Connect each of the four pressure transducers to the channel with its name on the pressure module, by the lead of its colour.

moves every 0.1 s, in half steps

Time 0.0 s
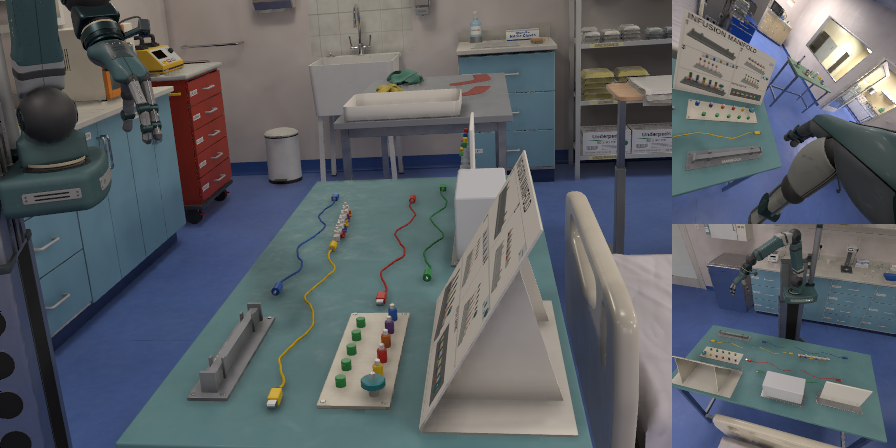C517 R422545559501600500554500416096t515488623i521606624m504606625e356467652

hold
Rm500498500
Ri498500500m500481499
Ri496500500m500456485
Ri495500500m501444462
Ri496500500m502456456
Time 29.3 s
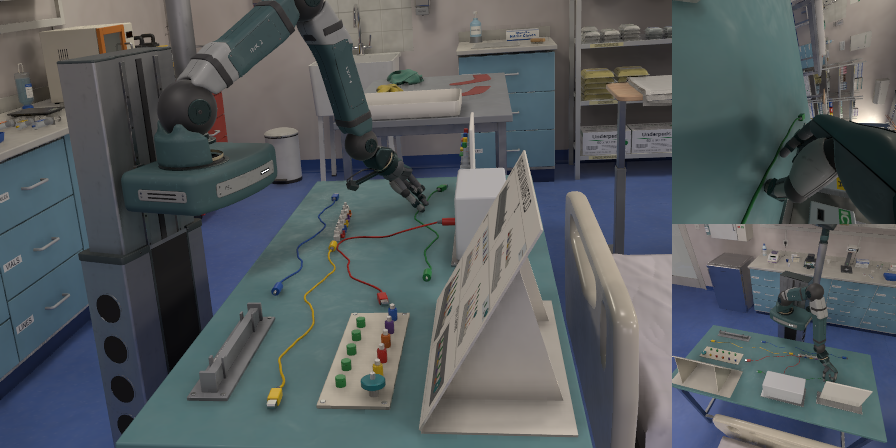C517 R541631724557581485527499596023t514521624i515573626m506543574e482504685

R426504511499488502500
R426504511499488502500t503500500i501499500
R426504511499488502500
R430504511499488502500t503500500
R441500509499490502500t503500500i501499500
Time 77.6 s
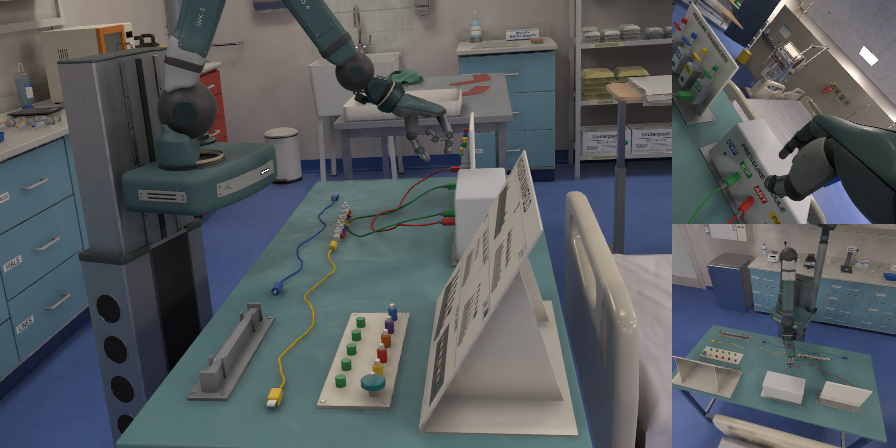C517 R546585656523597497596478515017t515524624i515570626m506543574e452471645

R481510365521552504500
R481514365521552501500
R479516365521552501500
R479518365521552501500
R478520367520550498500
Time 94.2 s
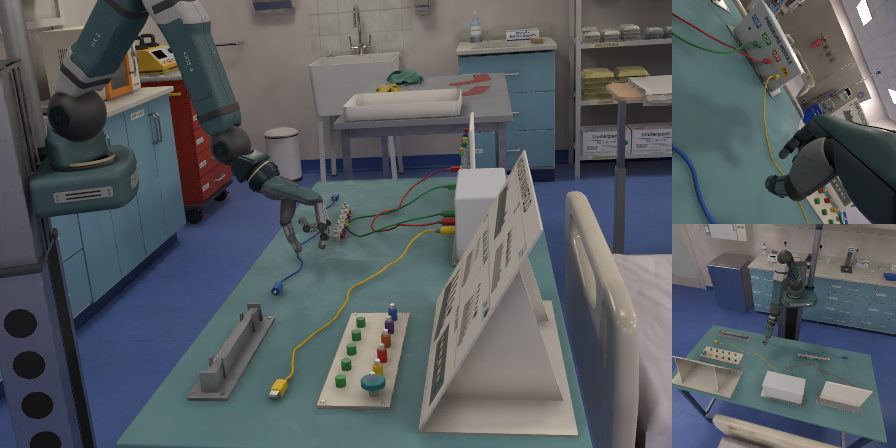C517 R478614611510594467599487494017t514525624i515570625m506544574e415485639

R430510488440456510500
R437516488445462509500
R452528490460474508500
R472538492475484506500
R487530494487492502500
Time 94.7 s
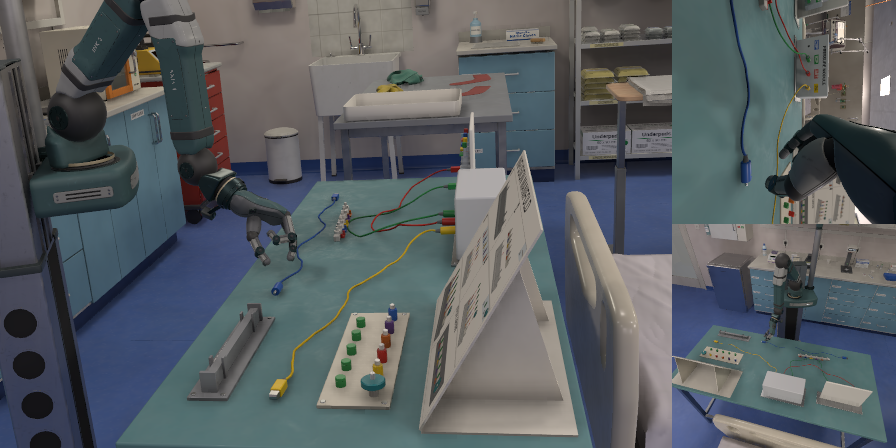C517 R464619608519575436596499526017t515525624i515570625m506544574e419490635

R495516497
hold
R498500499500500500500
hold
hold
R500500500
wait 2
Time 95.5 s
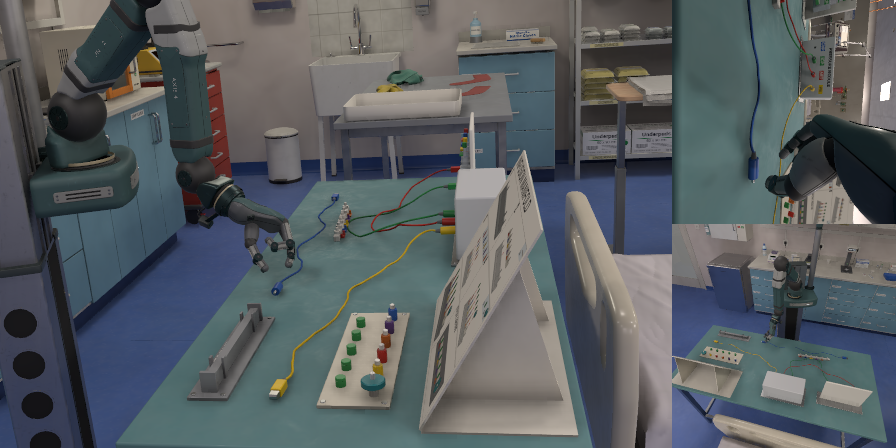C517 R464621607519573435596499527017t515525624i515570625m506544574e421492634

R499524497499500502500
R500546496
R500552496
R501542498
R499524502
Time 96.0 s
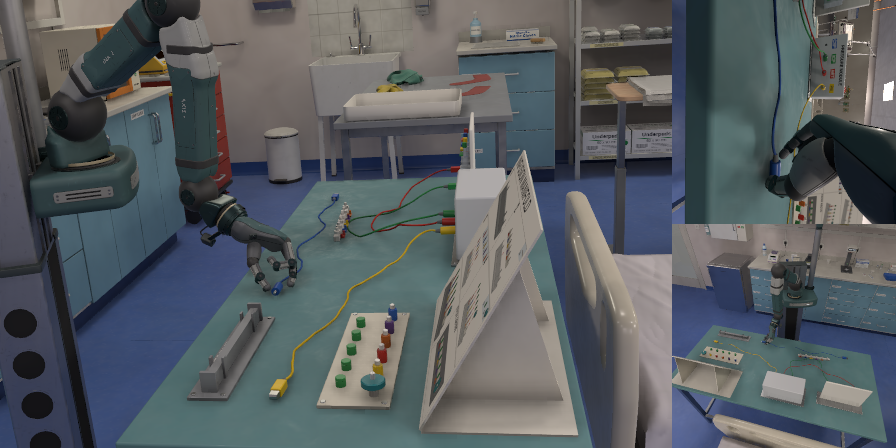C517 R464631606519573434596500527017t515525624i515570625m506544574e427501630

hold
Rt501502500i500499500
Rt501509498i501492498m500500498
R500502500t502516496i502485496m500500497
Rt503518495i503483495m500500497
R500504500m500500497
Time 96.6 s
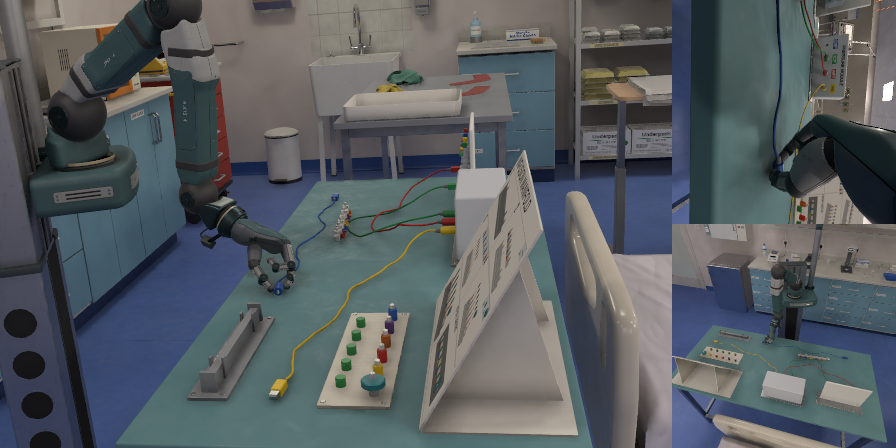C517 R464631607519573434596500527004t515533622i516562623m506543572e428502630

Rt502510497i502489497m500500497
Rm500500497
Rt502510497m500500497
Rt502512497i502488497m500500497
Rm500500497
hold
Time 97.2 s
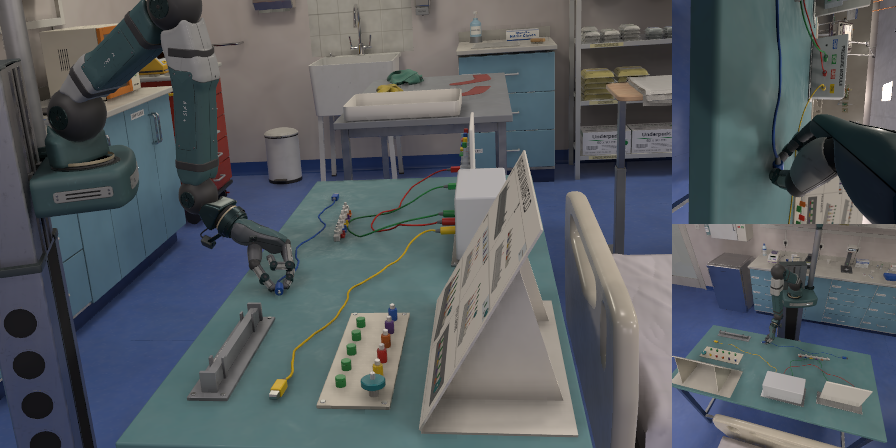C517 R464631607519573434596500528003t515535623i516561624m506544566e428502630

Rt502513496i502487496m500500497
hold
hold
R506474501501498503500t503521492i504479492m500501499
R515444507500496504500t503523491i504477491
R520428521497490505500
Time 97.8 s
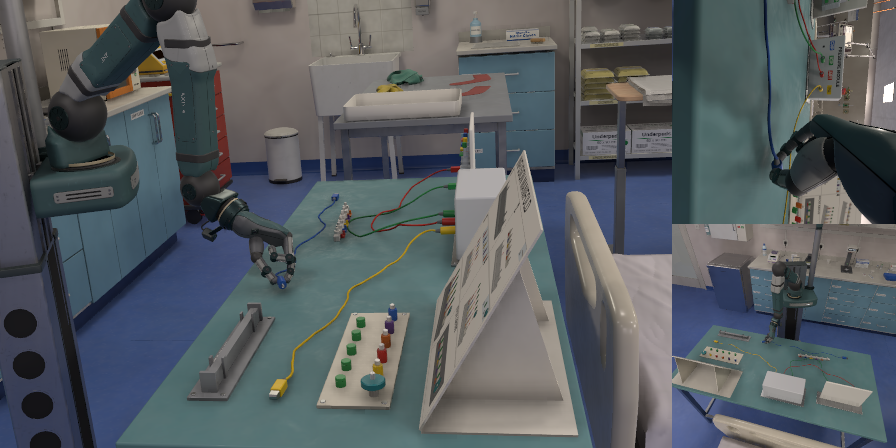C517 R465626607519573434596501529002t514535623i520559624m506544563e424496632

R520426540496482507500t504517494i498484494
R526424560494474510500t507509497i496493497m500501499
R530418574492468514500
R532416582490466513500t508511497
R533416585490464513500t505514496i501488496
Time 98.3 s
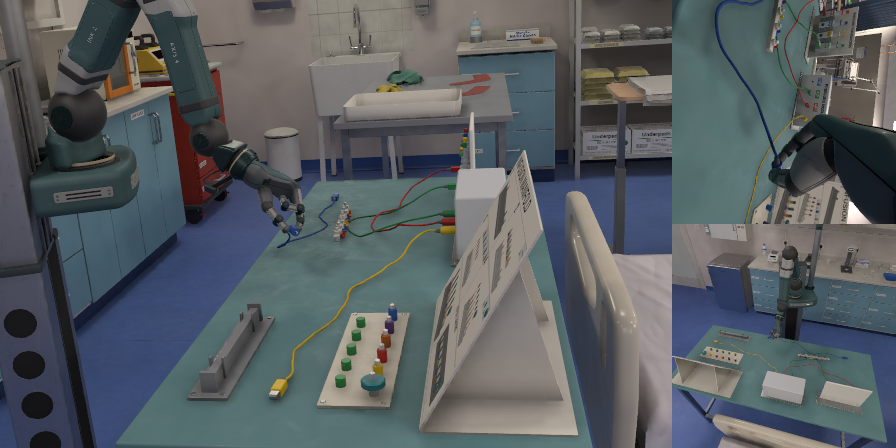C517 R472605623528571435586512550004t516534623i517560624m506545562e408478648

R533418585490464513500t503516494i502485494m500500501
R533416588490464513500t502519492i502482493
R533416588489464510500t502521491i503480492
R535416589489464510500t502524490i504478491
R536416587489464510500t502523490
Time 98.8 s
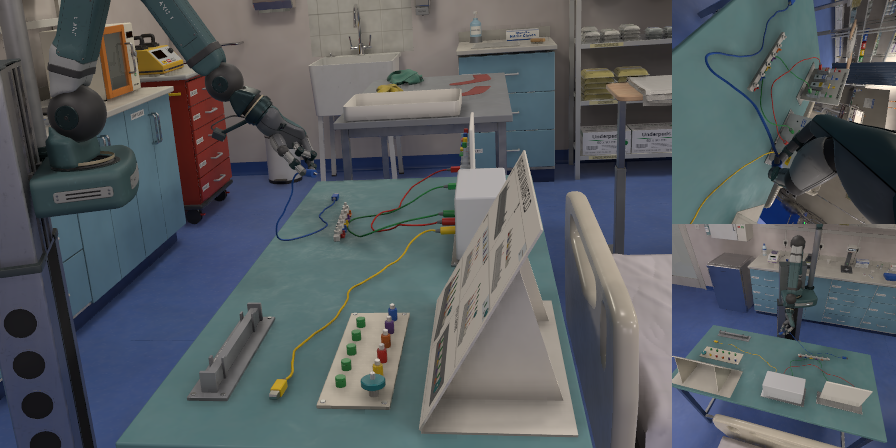C517 R481583645541567439564527572002t517536623i516560624m507545563e388469659

R536420587489466510500t502524490i504476490
R539428587488466509500i501476489
R545444584487466511500
R560482571487468511500t507524490
R571524557487472511500
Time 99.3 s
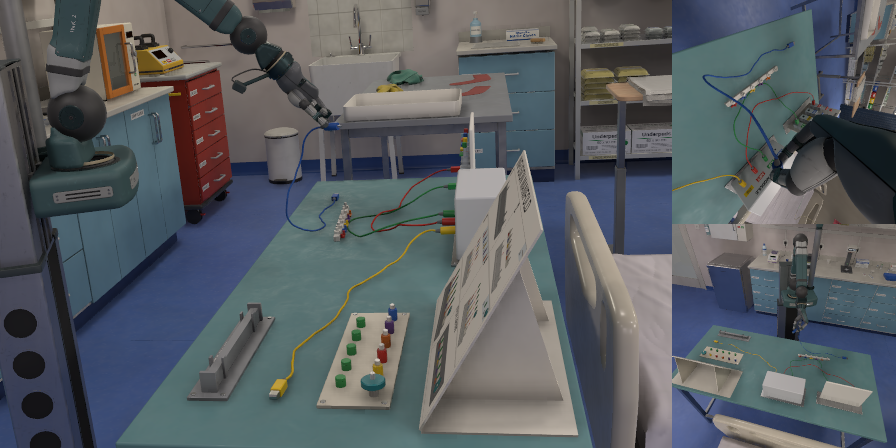C517 R492568665553565445537541583002t514536623i516560624m507545563e386468663

R579560543488478509500
R581580533489480507500
R580590525488482504500
R579592524490482505500
R579592524489482507500
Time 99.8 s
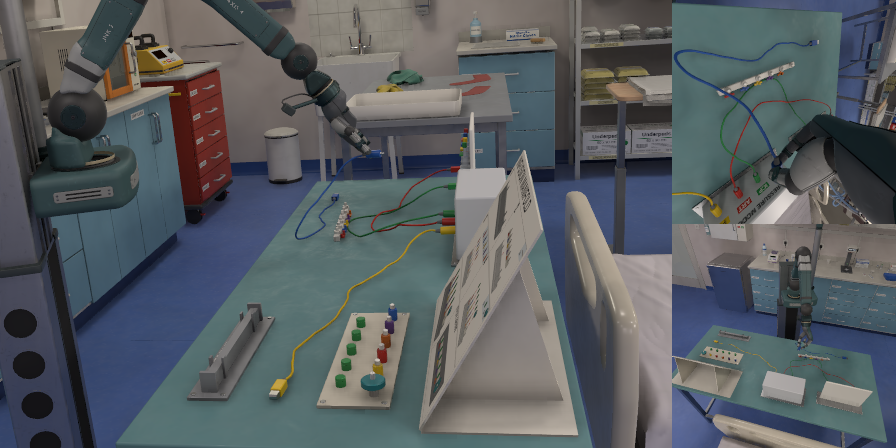C517 R513587673557563448518553583002t516535623i516560624m507545563e414481668

R580592523489482507500
R580592523490484505500
R579590520490484505500
R572578516492486505500
R564562511493490503500
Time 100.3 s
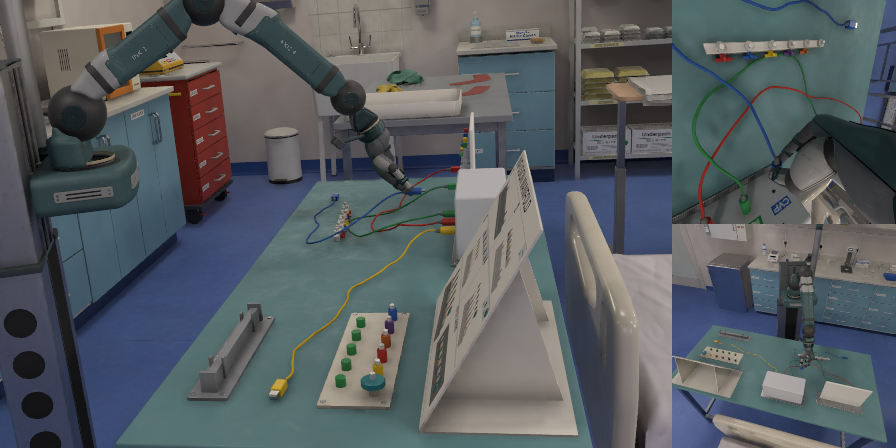C517 R534610679561562450502561579002t516535623i516560624m507545563e436504672

R553544504
R544530501498498499500
R527516498
R513506498t503522491i504480492
Rt502515495i502487495m500500499
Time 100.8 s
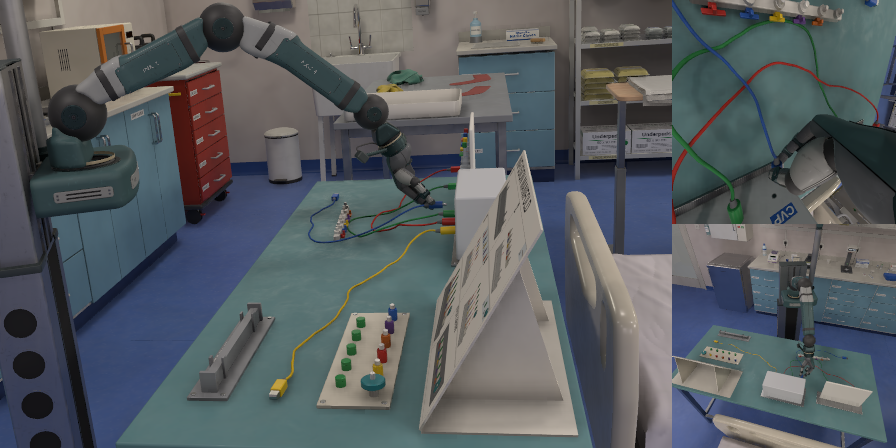C517 R544618679561562451500562578002t516535623i516560624m507545563e442516673

R502500501t501510497i501491497
Rt502510497
hold
Rm500500501
hold
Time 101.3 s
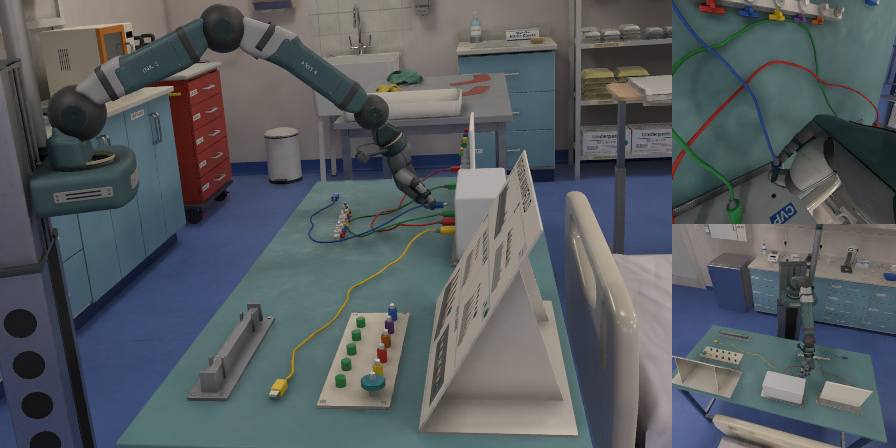C517 R544618679562562451500562578004t516534624i516560624m507545562e442516673

R501500498
hold
R504500498
R513502489503506499500
R525504482504510498500
R526504483502508497500
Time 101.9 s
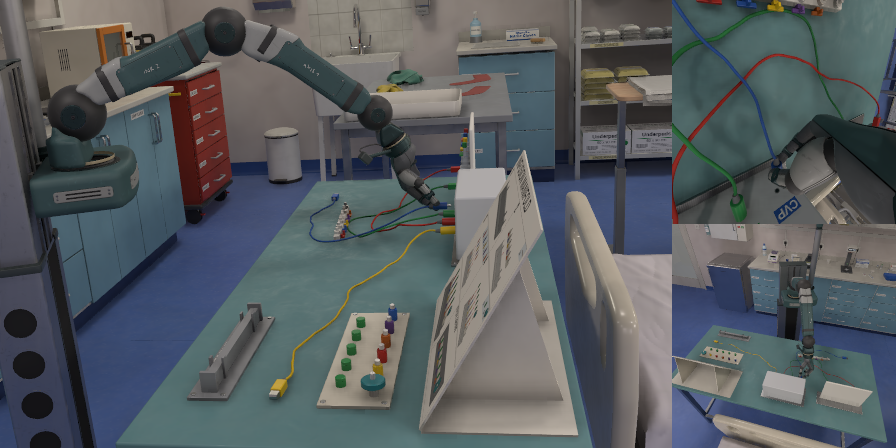C517 R547618677560562449503561579004t516534624i516560624m507545563e444518672

R519502493
R513500498
R510500499
R508500498
R508498498t500512496i502490497
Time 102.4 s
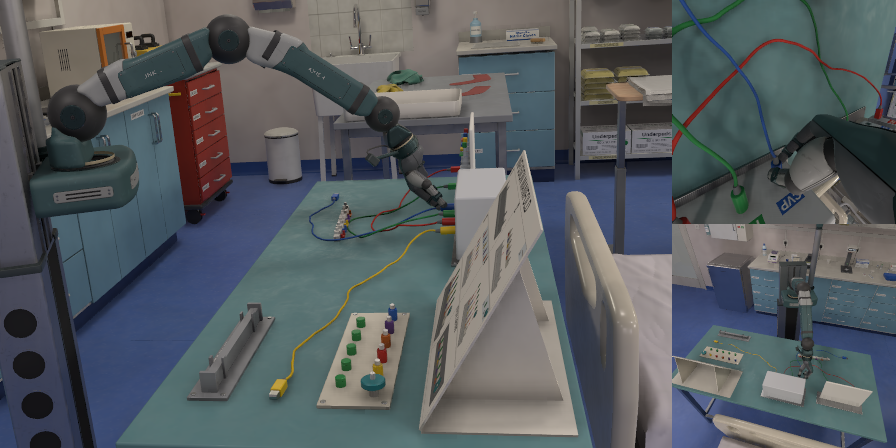C517 R550618676560562449505561579003t517535624i516560624m507545563e445522671

R511498497t499515495i502487496
R511500497t499517494i503484494
R511500497t499519493i503481492
R512500496t499521492i504477491
Rt499523490i504475489
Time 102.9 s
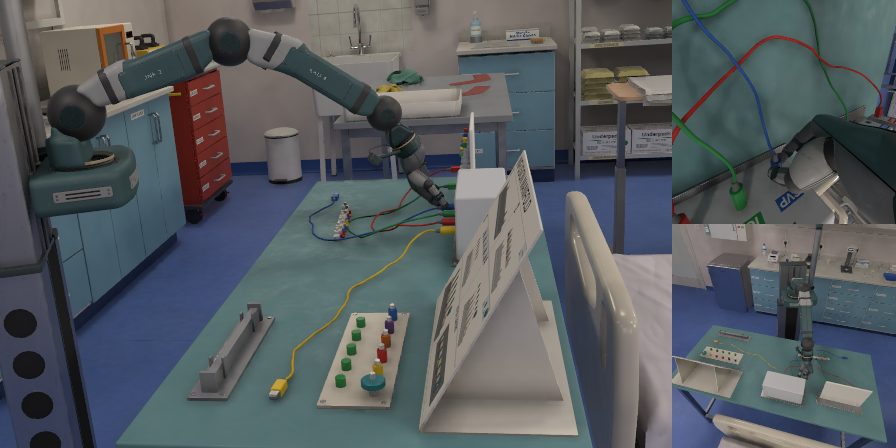C517 R551618676560562449505561579002t518536623i516560624m507545563e445523671

hold
hold
Rt498522490
hold
Rt499526487i502471485
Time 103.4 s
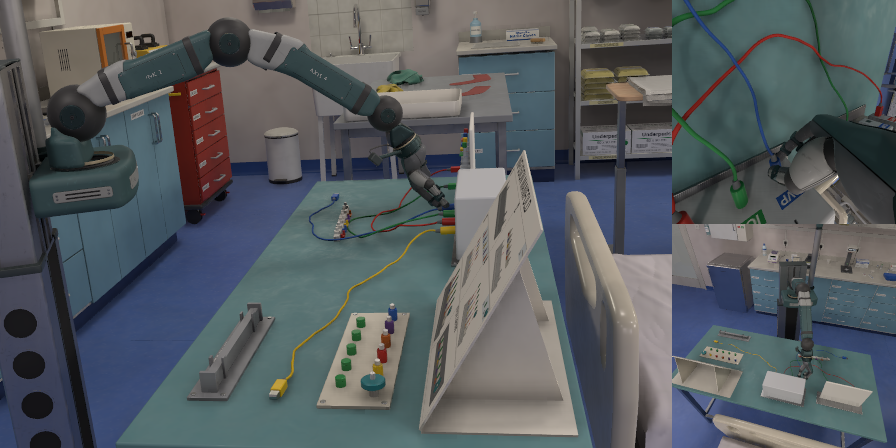C517 R551618676560561449505561579001t518537623i519560625m507545563e445523671

R507498500t500530485i503468482
R510496499i504467482
R514496497t500530485i505467482
R520496494
R527496491
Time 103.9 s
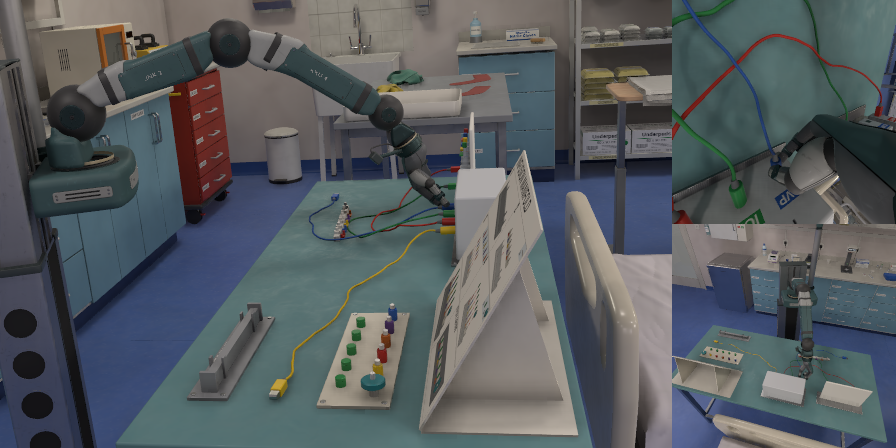C517 R552618676560562449505561579000t519537623i516560624m507545563e446524671

R530496490t501531484i506468483
R515504490t502521490i504478489
Rt502519491i504481490
R501500498t499496504i499505503m500498512
Ri499504503
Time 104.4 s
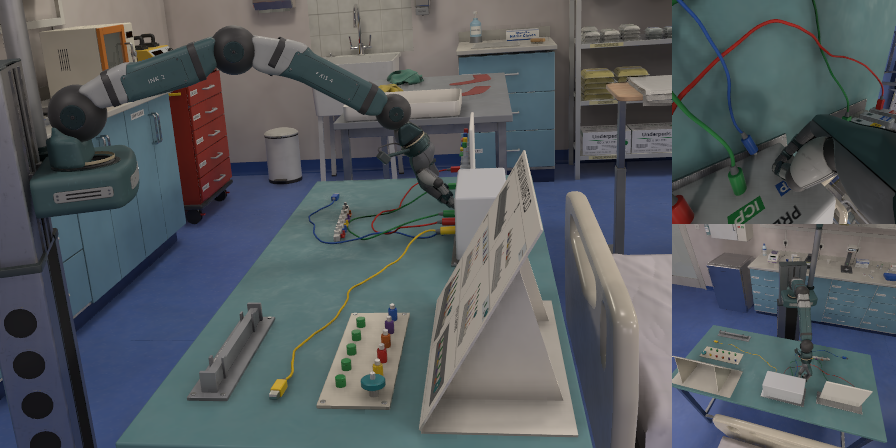C517 R556617674560561448505561579000t517544621i517553623m507545563e447527670

Rt498498503i499503503
Rt498500502i500498501
R500500500t498500501i501495500
Rt498500500i501493499
Rt500515494i503482493m500500498
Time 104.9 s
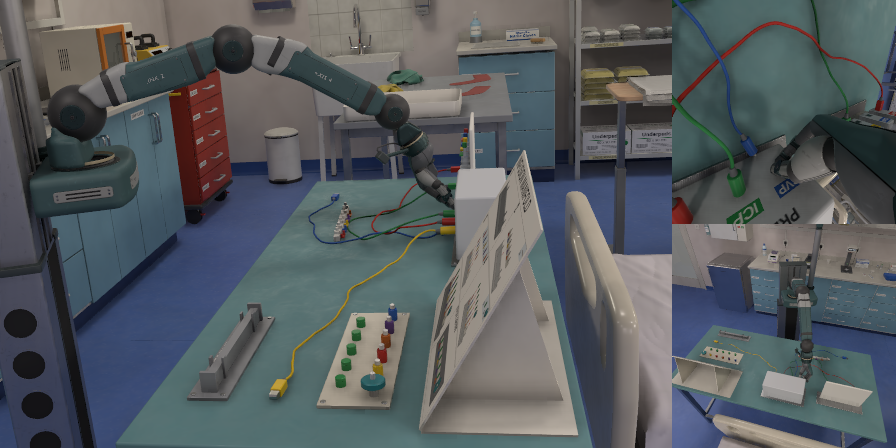C517 R555617675560561448505561579000t517543625i516555626m507543575e447527670

Rt502529485i506470484m500500497
Rt504537479i508464477m500500497
Rt504535479i508466478m500500497
R482492510501500498500t502527484i506473484m500500499
R454478526505502496500t500504495i502494495m500500501
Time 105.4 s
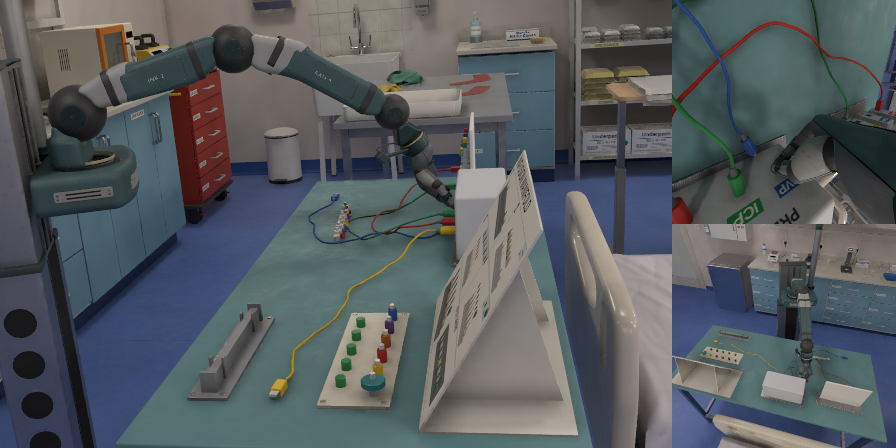C517 R555617675560561448505561579000t517545624i516553625m507544571e446525671

R426464542507502492500t498481500i499515501m500500503
R408456552509502494500t499475500i499520501
R400454556509502494500i498519502
R398454557511500493500t500488501
R398454557511500493500
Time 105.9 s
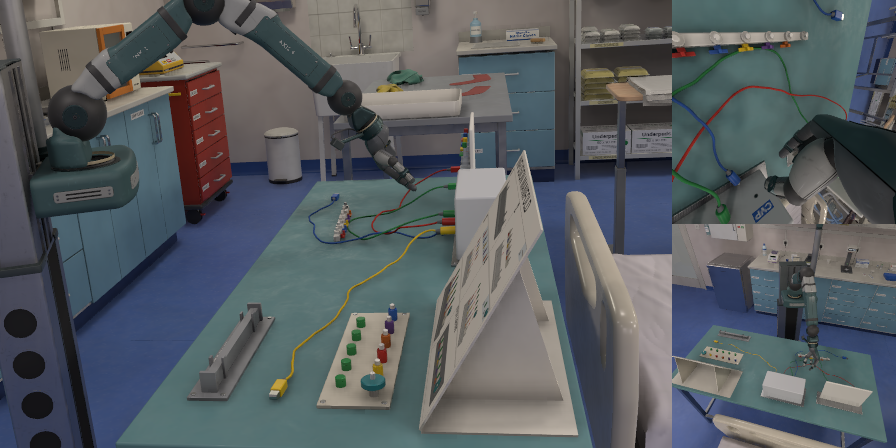C517 R531606688564561453511554584022t515522623i515573626m507544574e432499675

R398452557511498493500t500500501
R400452556512498496500i500499500
R400454556512498496500
R399454558513496494500t500501500
R398454557513494494500i500499500
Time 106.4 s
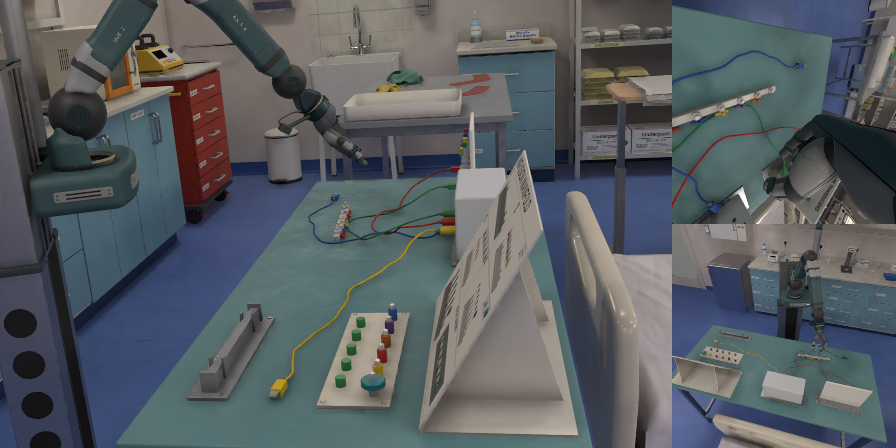C517 R508595701568561460512545589022t516521624i515573626m507544574e412482678

R399452555514494497500
R400452556514492497500t500501500i500499499
R399452558514492497500
R399454558515490498500i500499499
R407458553513490498500i500499500
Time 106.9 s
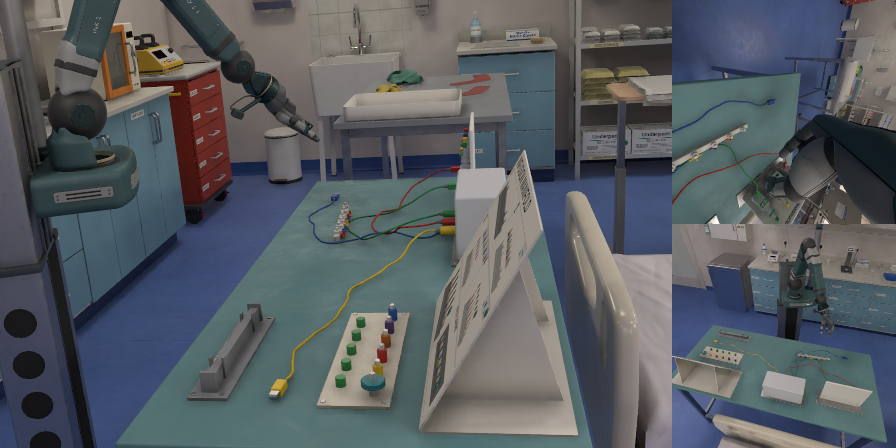C517 R479581717574562474507532595020t516522624i515571625m507544574e390471675

R421464546512490500500
R451476531507494500500
R479490515
R496498507
R500500504500500500500
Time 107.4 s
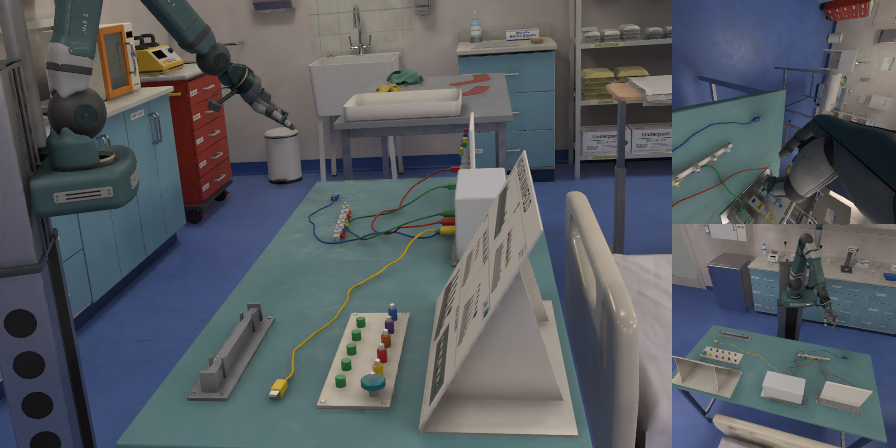C517 R468576723575563481502526596020t516522624i515570625m507544574e381468671

hold
R500500500500500500500 B502500496
B508500487
B516500474
B524499461
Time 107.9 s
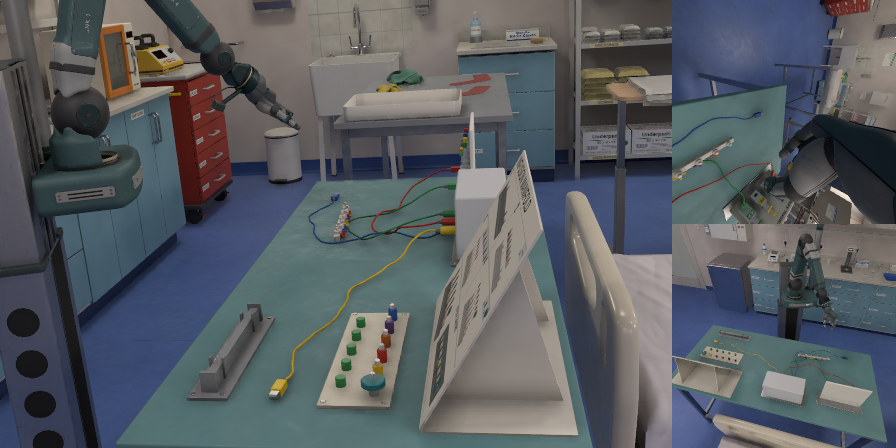C517 R472576720575563479505526596020t516522624i515570625m507544574e384468671

B530499449
R504500498 B536498440
B541497433
B545497427
B547497424
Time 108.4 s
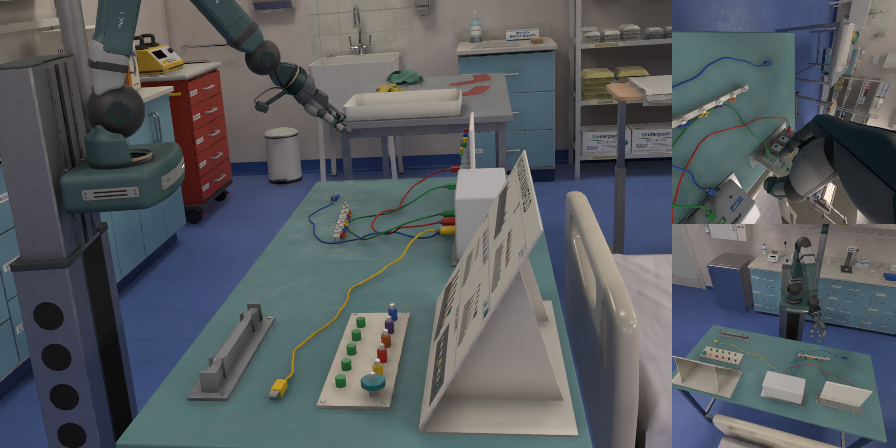C517 R503576693568563462527526593020t516522624i515570625m507544574e406468665

B548496421
B548496420
B548496423
B545497428
B541497434
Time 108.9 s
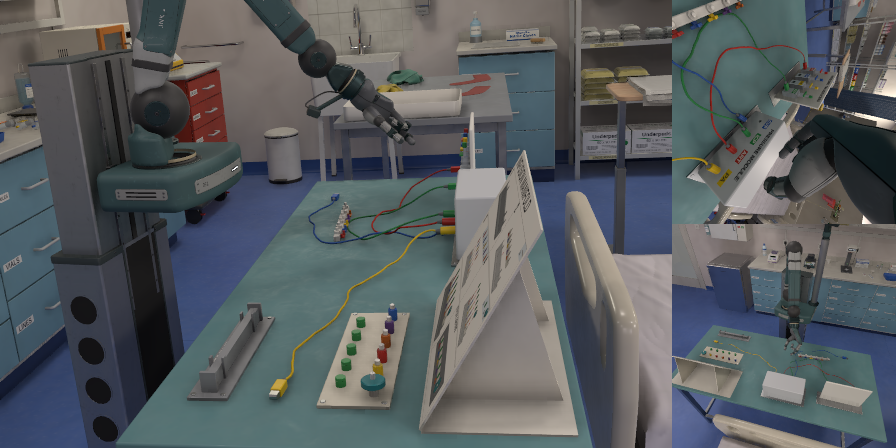C517 R530576654556563446550526583020t516522624i515570625m507544574e431468651

B536498441
B531498450
B524499461
B517499472
R499498502 B509499486
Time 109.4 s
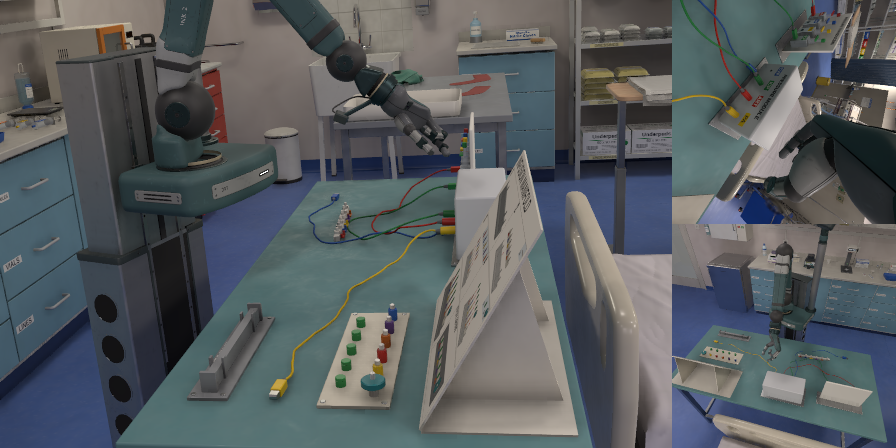C517 R543576621545563437565526572020t516522624i515570625m507544574e443468639

R498498503
hold
hold
hold
hold
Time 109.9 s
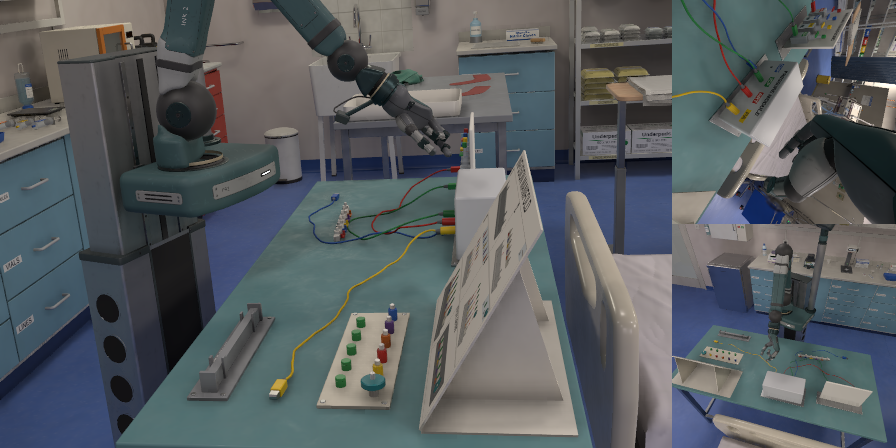C517 R543576621544563436565526571020t516522624i515570625m507544574e443468639

hold
hold
R499484532502494497500 B500500500
R499468567506488494500
R498462599508484491500
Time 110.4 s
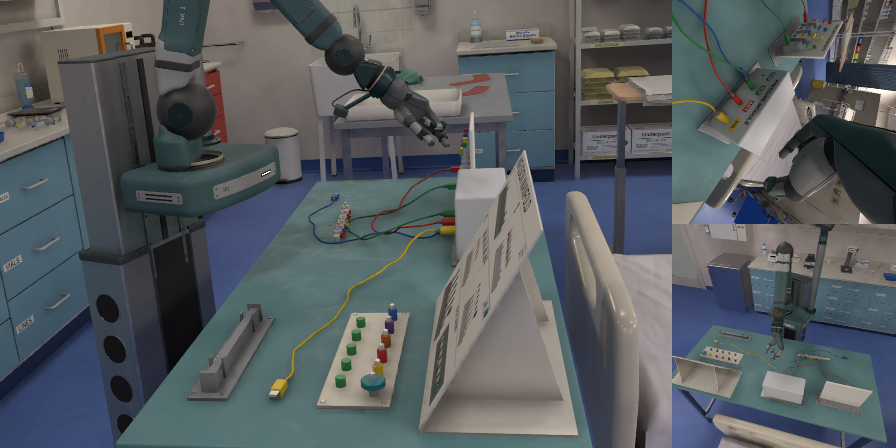C517 R543572630549563440562523575020t516522624i515570625m507544574e440467640

R498472616511480490500
R500488627513478489500
R501508629513478489500
R499544617512480491500
R499576602511482493500
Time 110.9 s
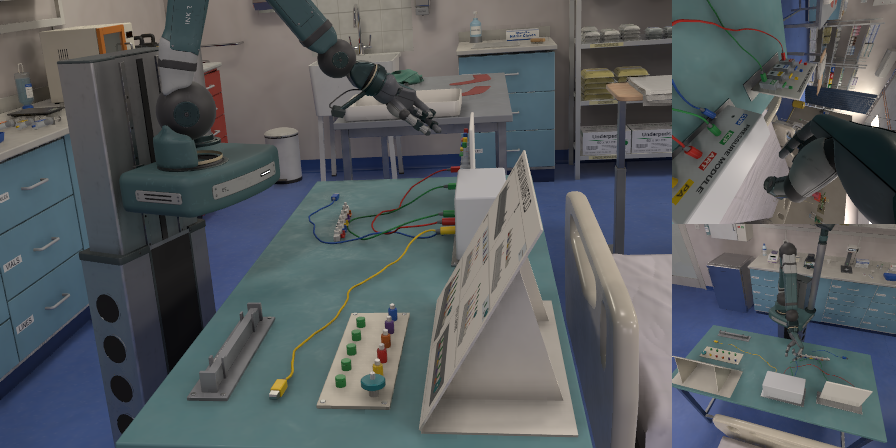C517 R544575660564564457549510587020t516522624i515570625m507544574e441468644

R500604582510486495500
R499616563508490495500
R499626548507492497500
R499624537505494499500
R499610525
